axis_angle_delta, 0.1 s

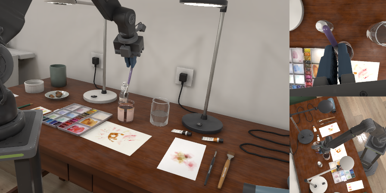R 392 335 232, 27 38 -89, 82 -58 0, 6. Camera 156 -500 406, 32 89 -33, 95 -31 8

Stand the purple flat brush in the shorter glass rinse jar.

position: 0.2 0.7 0.0; rotation: 0.52 -0.32 0.79 4.4; gripper: 0.0
